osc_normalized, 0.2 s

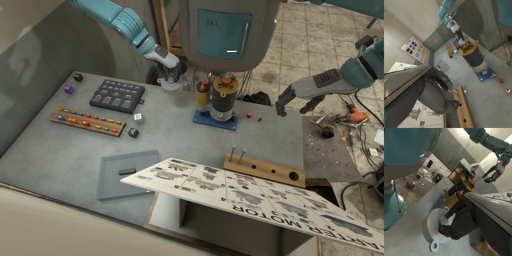R 366 -145 165, 1 1 -100, 5 100 1, 10, tips 15 29 124, 15 63 125, 6 44 64. L 495 249 262, 0 0 -100, -24 97 0, 36, tips 15 -21 124, 24 -72 125, 6 -72 125. Base. Camera 847 83 668, -49 -16 -85, -26 97 -4

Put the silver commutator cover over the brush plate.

[0.015, 0.169, 0.262, 0.006, -0.001, -0.358, 1.00, 0.000, 0.000, 0.000, 0.000, 0.000, 0.000, 0.000, 0.006, -0.010, 0.000, 0.000, 0.000, 0.000, 0.000, 0.000, 0.24, 0.000, 0.000, 0.000, 0.000, 0.000, 0.000, 0.000, 0.000, 0.000, 0.000, 0.000, 0.000]
